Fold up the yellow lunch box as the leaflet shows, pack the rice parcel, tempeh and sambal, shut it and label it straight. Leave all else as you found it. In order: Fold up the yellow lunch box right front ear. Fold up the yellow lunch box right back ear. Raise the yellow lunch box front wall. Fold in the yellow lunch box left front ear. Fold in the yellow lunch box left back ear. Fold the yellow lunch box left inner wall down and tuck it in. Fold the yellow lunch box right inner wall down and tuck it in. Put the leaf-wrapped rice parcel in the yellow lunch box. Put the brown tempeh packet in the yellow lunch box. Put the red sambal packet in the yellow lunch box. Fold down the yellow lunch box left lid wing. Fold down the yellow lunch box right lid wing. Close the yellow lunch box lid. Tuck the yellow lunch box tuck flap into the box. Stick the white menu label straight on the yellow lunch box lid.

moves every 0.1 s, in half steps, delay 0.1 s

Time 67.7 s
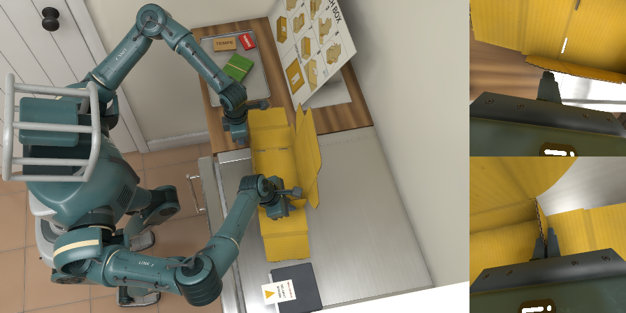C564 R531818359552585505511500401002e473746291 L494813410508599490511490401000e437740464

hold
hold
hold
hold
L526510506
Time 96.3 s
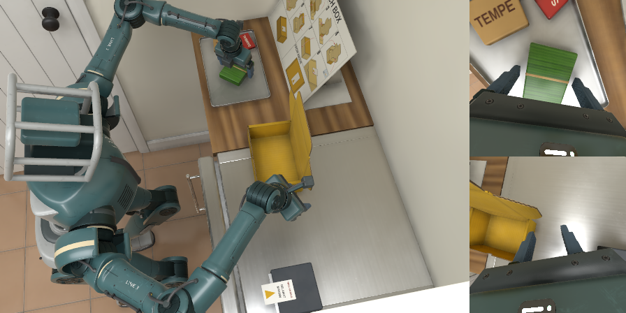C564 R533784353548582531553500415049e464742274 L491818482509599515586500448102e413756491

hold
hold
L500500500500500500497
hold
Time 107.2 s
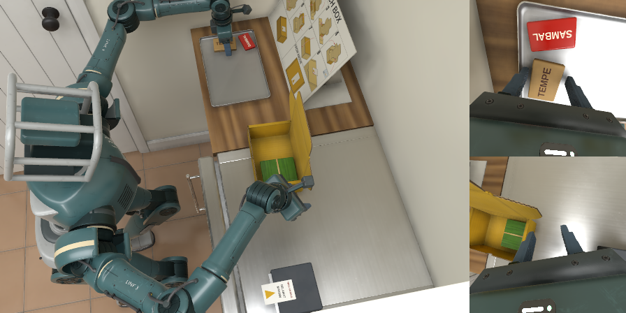C564 R533784353548582531553500415049e464742274 L483818510508600501508501400072e404766496

hold
hold
L499500502
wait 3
L500498500500500500497
hold
L502500501
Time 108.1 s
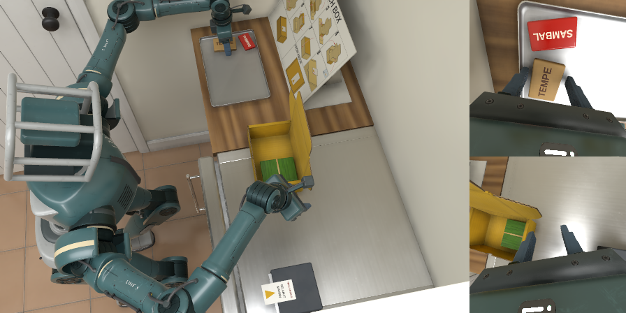C564 R533784353548582531553500415049e464742274 L483818510508600501508501400069e404766496

L502500501500500500497
hold
L498500499500500500497
hold
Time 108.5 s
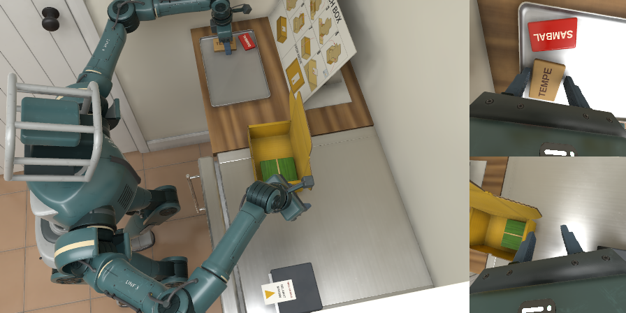C564 R533784353548582531553500415049e464742274 L483818510508600501508500400063e404766496

L500500500500500500497
hold
L500500500500500500497
hold
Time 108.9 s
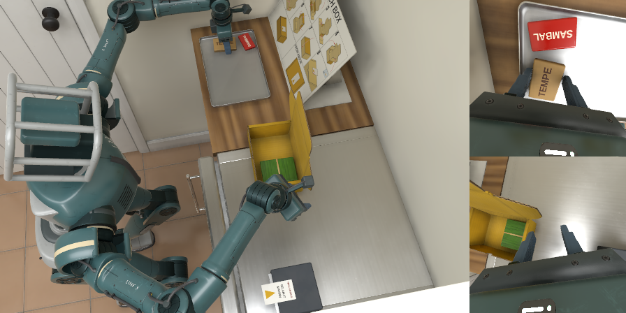C564 R533784353548582531553500415049e464742274 L483818510508600501508501400057e404766496

L500500500500500500497
hold
L500500500500500500497
hold
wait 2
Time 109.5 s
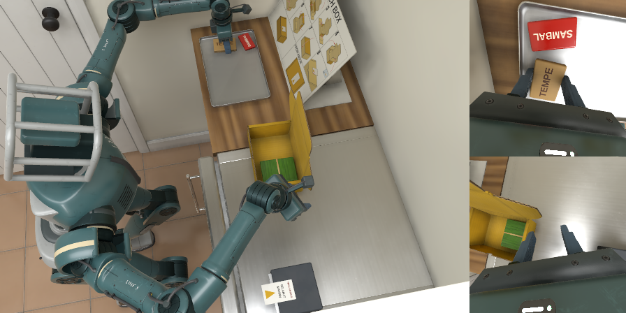C564 R533784353548582531553500415049e464742274 L483818510508600501508501400054e404766496

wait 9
L500492500
L500474500
L506456489
L516446464e512474492
L524446437e520468488
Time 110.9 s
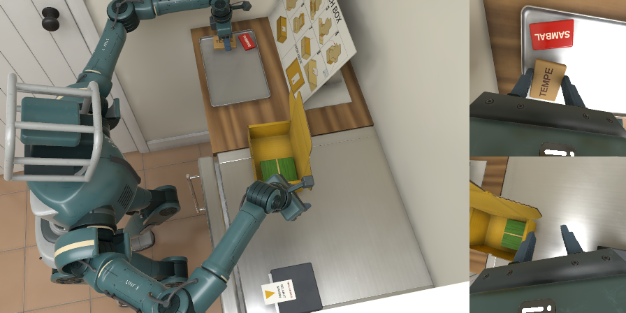C564 R533784353548582531553500415049e464742274 L484812508509600501508500400054e405763495

L531448422500498500500
L533454414
L534458412
L536466406
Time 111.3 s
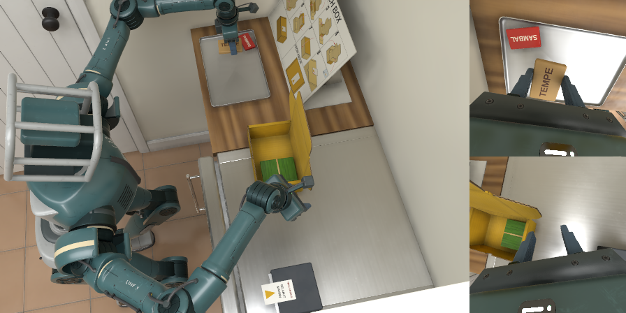C564 R533784353548582531553500415049e464742274 L490801491509600501509501400054e412757492

L539478400e545476472
L539488396500498500500e546474468
L541494394498498499500e551478464
L539496396498498499500
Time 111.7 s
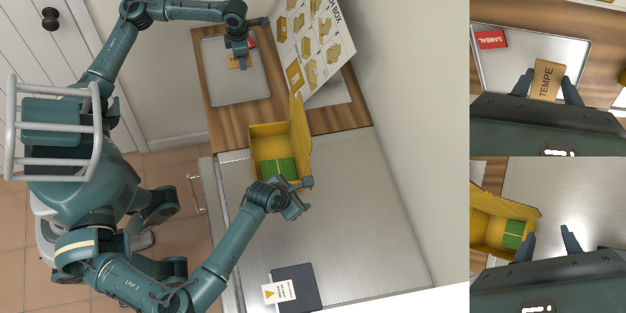C564 R533784353548582531553500415049e464742274 L498797470508600502510501400054e422752485

L539496396
L541494394500498500500
L541494397e556484442
L539496396498498499500e555484437
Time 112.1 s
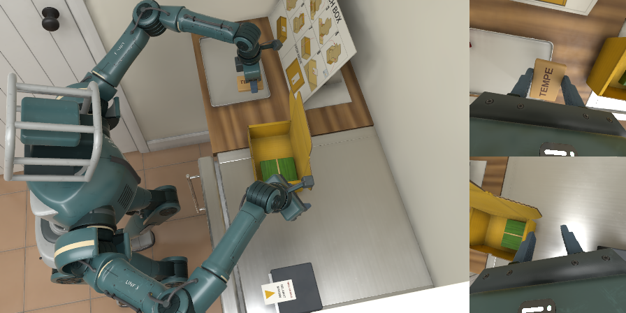C564 R533784353548582531553500415049e464742274 L506796447508600501511501401054e434749474

L539496396e554488433
L539496396e555496428
L539498396500498500500e554498420
L538506397e548502418
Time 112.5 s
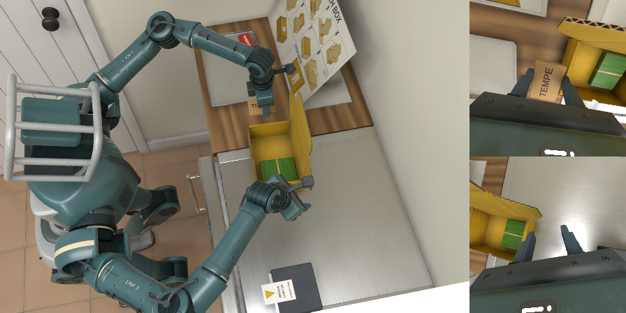C564 R533784353548582531553500415049e464742274 L514795424508600501512500401054e446748458

L535518405498498499500e541508423
L529534426498498499500
L517554462
L506570489
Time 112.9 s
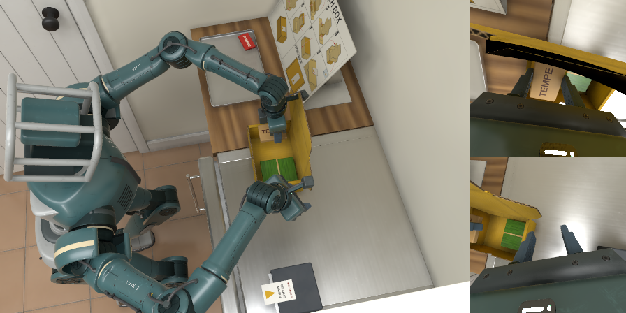C564 R533784353548582531553500415049e464742274 L520799407508600501514500401054e452750446

L502570501
L502562501
L502550501e505516504
L500536500
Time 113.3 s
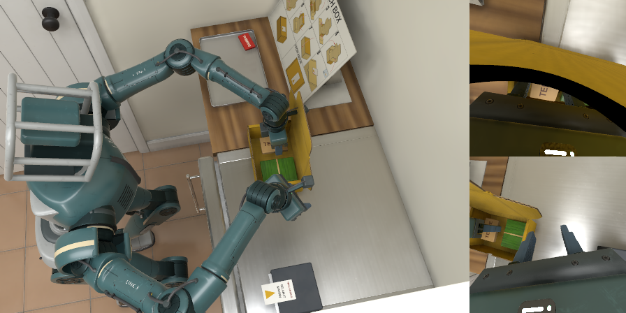C564 R533784353548582531553500415049e464742274 L521815406508600501514500401054e454757447

L500516500
hold
hold
hold
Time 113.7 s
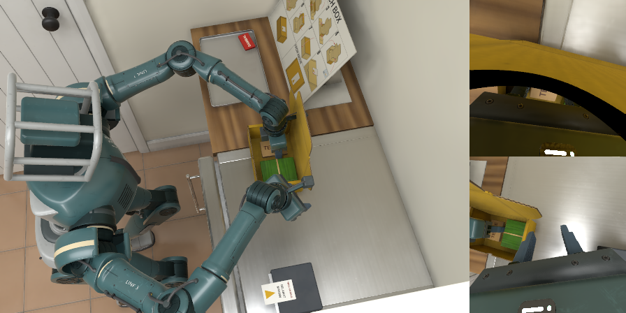C564 R533784353548582531553500415049e464741274 L522818406508600501514499401054e454758447

L500498500500500500507
hold
L500500500
hold
L500492500
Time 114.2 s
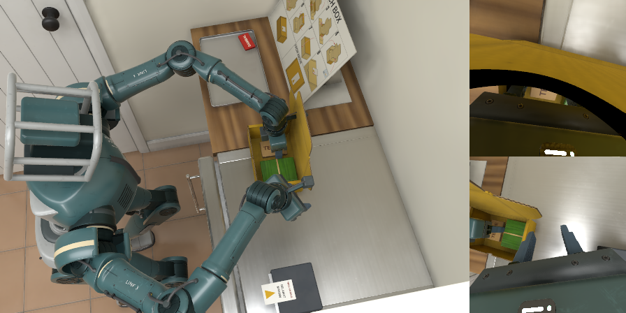C564 R533784353548582531553500415049e464741274 L522818406508600501514499401061e454758447

L500472500
L500446500
L500420500
L494410511501498496500
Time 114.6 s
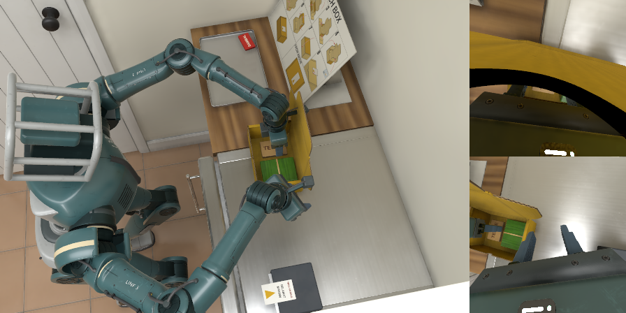C564 R533784353548582531553500415049e464741274 L522807406508600501514499401061e453754446

L483426540504496485500e462452544
L471450574506492474500e440454585
L463474598506490469500e424470608
L460490608505490471500e420488607
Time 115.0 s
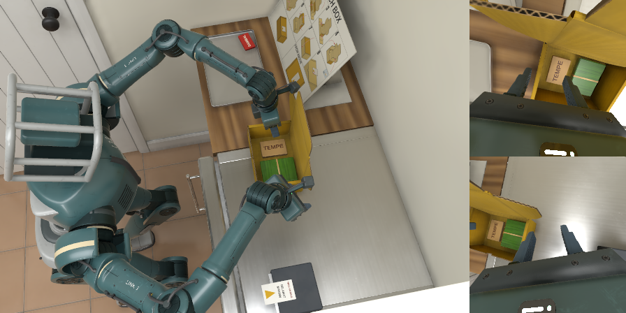C564 R533784353548582531553500415049e464742274 L516796420525597505519500402061e442745462

L465498615505492481500e424504593
L471500620502492491500e430512575
L474502625501492498500
L476502624500492500500
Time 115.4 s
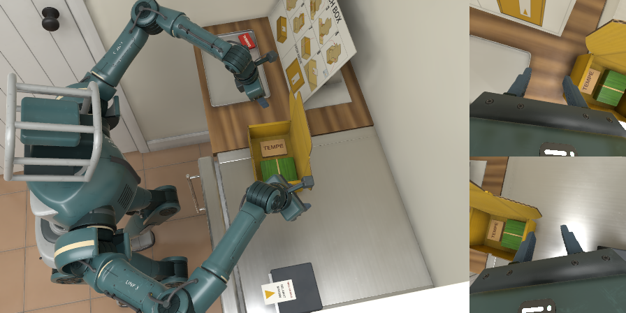C564 R533784353548582531553500415049e464742274 L510795442534594508524500403061e430746476

L476502624502492501500
L476502627502490501500e449518539
L476502627500492500500e451516533
L476500624500492500500e455518528
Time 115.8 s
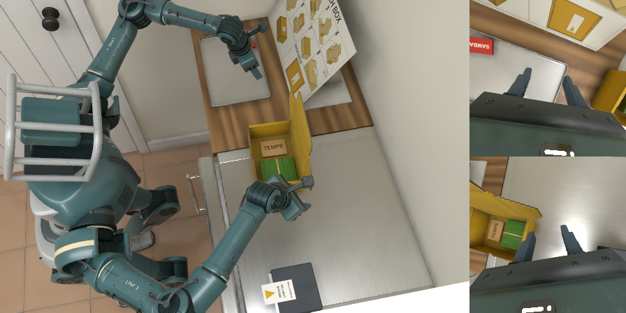C564 R533784353548582531553500415049e464741274 L505796473533594511531500405061e415752489

L477502625502492501500e463518521
L477502625502492501500
L476504624500492500500
L478516611500492500500
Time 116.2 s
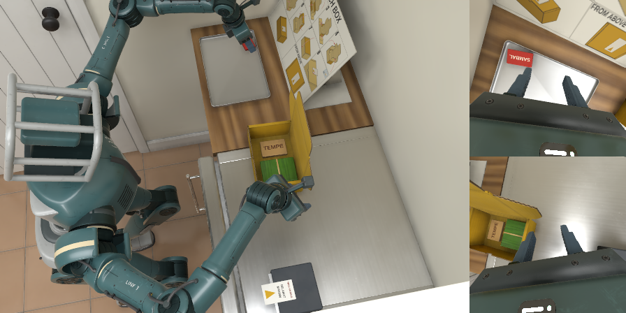C564 R533784353548582531553500415049e464742274 L500796500532594512536500407061e408756493

L484542582
L492562545502496501500
L496564517
L499548504e495510503
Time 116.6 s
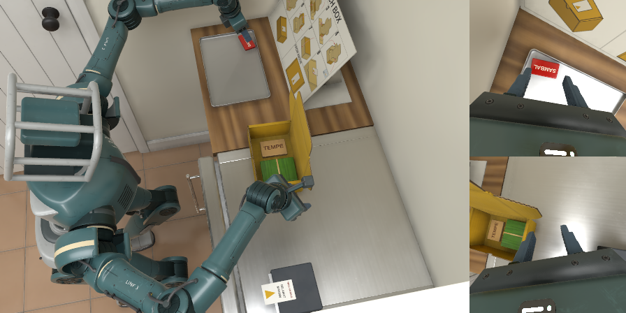C564 R533784353548582531553500415049e464742274 L498807512531594513539500408061e406762495

L500524500
L501506498
hold
hold
L500502500500500500524
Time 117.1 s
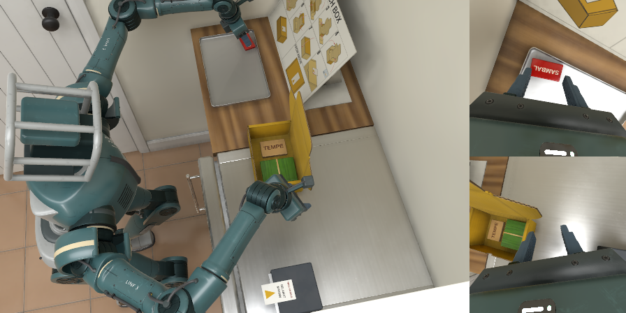C564 R533784353548582531553500415049e464741274 L498810512531594514539500408061e406762495

L498506499
L500510497
L501510498
L500512500498502499500
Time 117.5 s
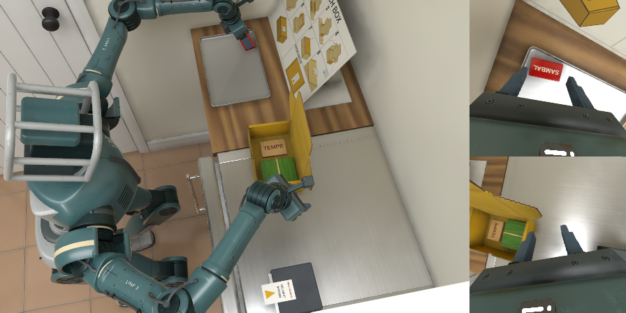C564 R533784353548582531553500415049e464741274 L498812511531594514539500408081e406762495

L500512500
L500512500
L500512500
L500512500
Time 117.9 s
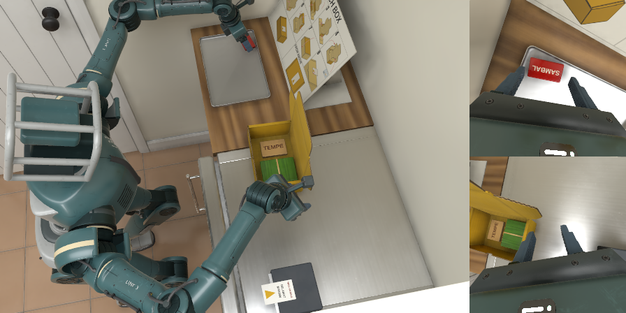C564 R533784353548582531553500415049e464741274 L498814511532594513539500408085e406764495

L500510500
L500510500
L500512500
L500510500
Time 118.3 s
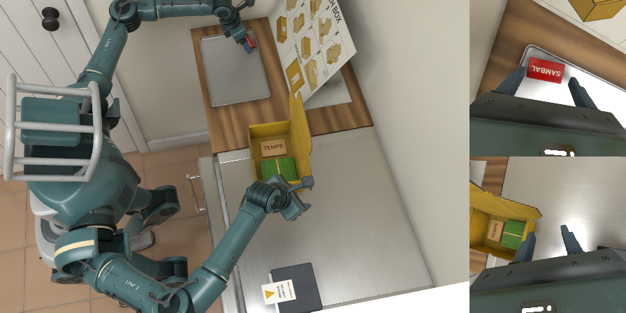C564 R533784353548582531553500415049e464741274 L498817511532594513539499408085e406764495

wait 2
L500500500
hold
L500500500501500498497
L500500500501500498496
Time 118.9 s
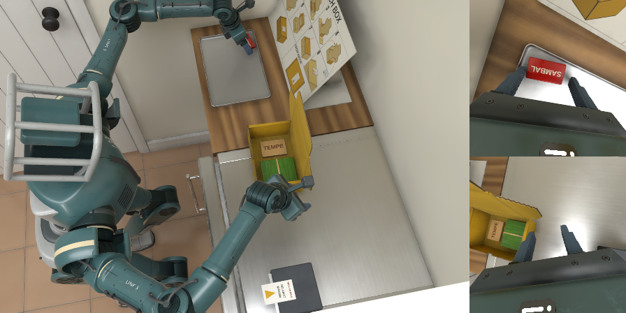C564 R533784353548582531553500415049e464741274 L498818511532594513539500408085e406765496

L500500500500500500500
L500500500500500500497
hold
L500500500500500500497
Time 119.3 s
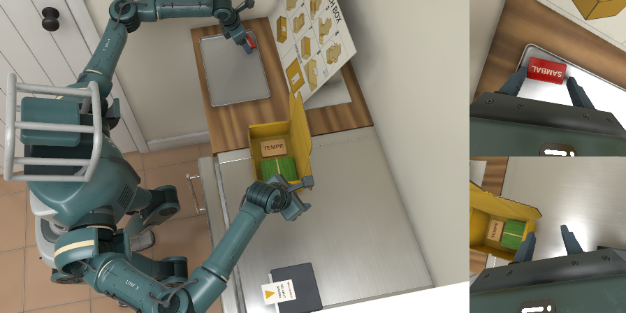C564 R533784353548582531553500415049e464741274 L498818511532594513539500408078e405765496

hold
L500500500500500500497
hold
L500500500500500500497
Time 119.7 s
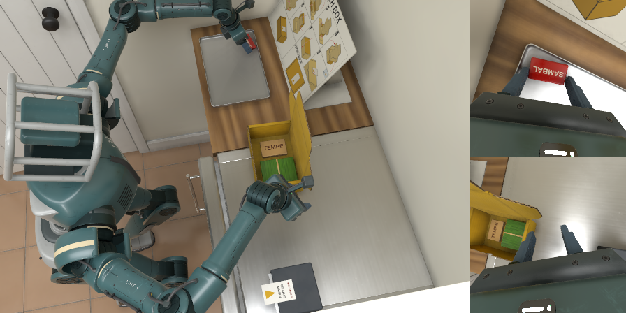C564 R533784353548582531553500415049e464741274 L498818511532594513539500408072e405765496

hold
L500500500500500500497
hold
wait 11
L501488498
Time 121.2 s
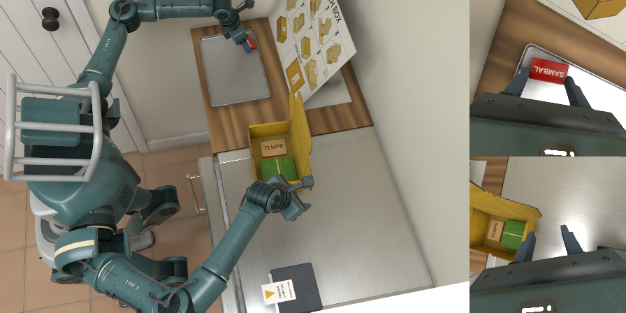C564 R533784353548582531553500415049e464741274 L498818511532594513539500408069e405765496

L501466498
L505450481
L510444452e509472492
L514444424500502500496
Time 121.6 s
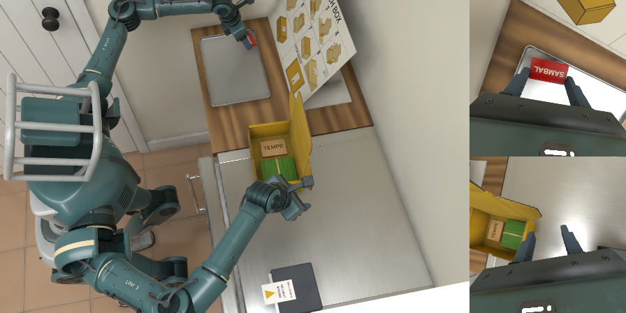C564 R533784353548582531553500415049e464742274 L499809507532594513539500408070e406761495

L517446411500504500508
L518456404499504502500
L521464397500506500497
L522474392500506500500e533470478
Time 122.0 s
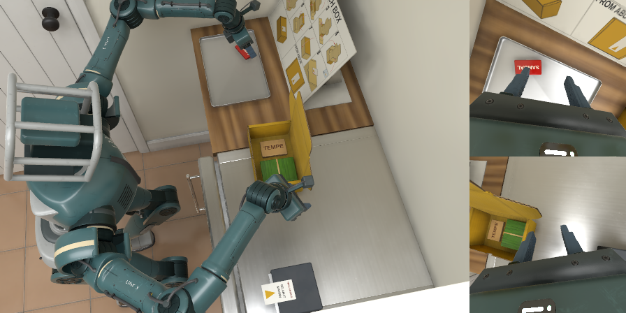C564 R533784353548582531553500415049e464742274 L503799486533594512536500407067e411756492

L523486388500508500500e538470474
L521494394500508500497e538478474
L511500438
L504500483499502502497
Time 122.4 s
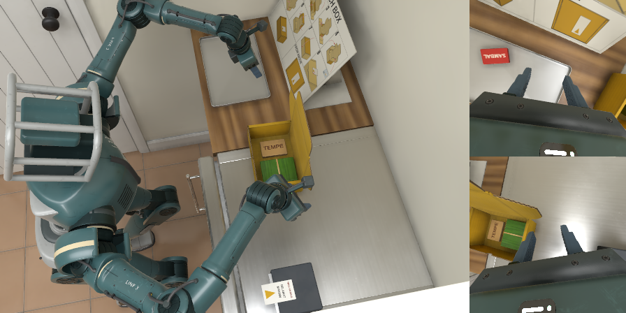C564 R533784353548582531553500415049e464742274 L506797466533594512531501405062e418751487

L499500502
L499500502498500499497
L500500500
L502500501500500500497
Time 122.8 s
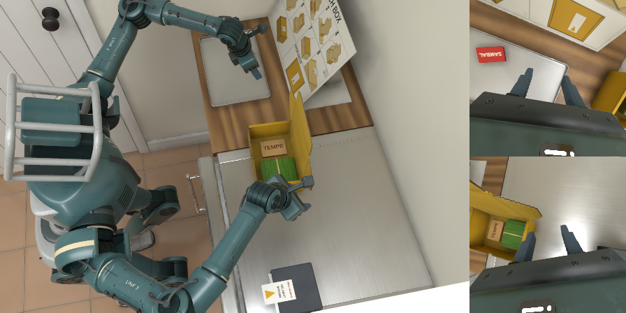C564 R533784353548582531553500415049e464742274 L506797466533594511531500405056e418751487

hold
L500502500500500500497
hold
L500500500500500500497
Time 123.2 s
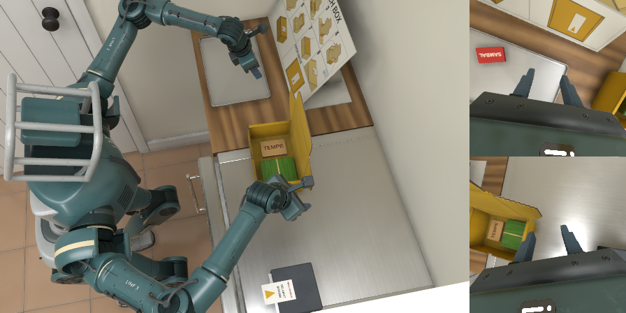C564 R533784353548582531553500415049e464742274 L506797466533594511531500405050e418752487

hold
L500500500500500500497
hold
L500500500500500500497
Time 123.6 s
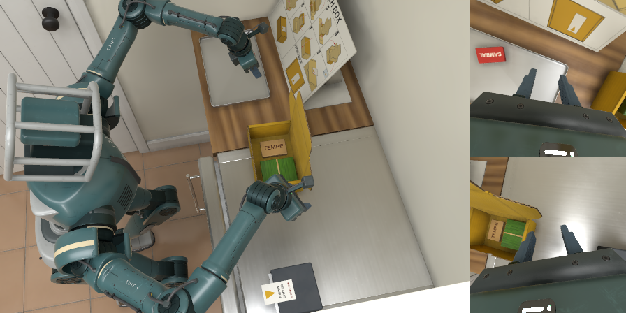C564 R533784353548582531553500415049e464742274 L506797466533594511531500405044e418752487

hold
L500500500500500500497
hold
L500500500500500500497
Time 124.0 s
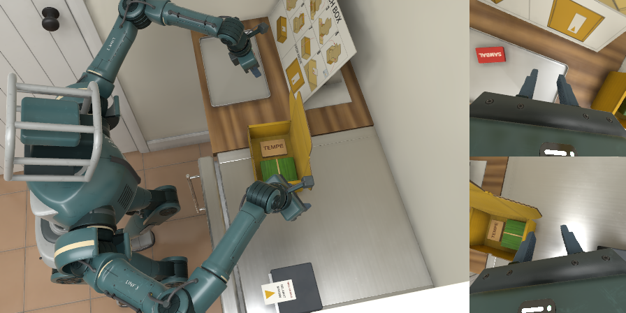C564 R533784353548582531553500415049e464742274 L506797466533594511531500405038e418752487

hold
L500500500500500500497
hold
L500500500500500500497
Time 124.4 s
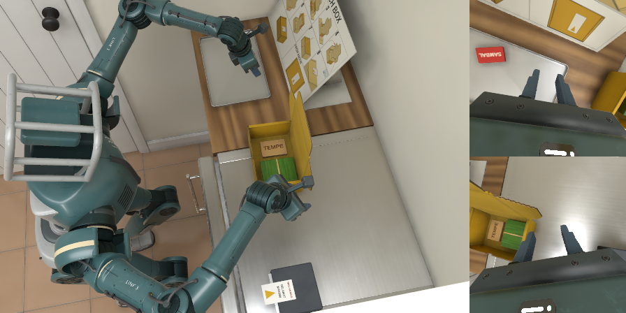C564 R533784353548582531553500415049e464742274 L506797466533594511531500405032e418752487

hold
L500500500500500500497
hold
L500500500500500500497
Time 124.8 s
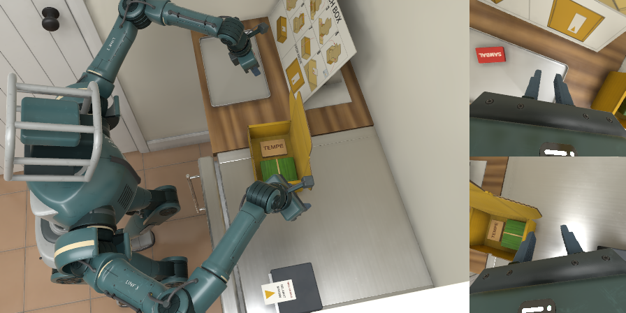C564 R533784353548582531553500415049e464742274 L506797466533594511531500405026e418752487

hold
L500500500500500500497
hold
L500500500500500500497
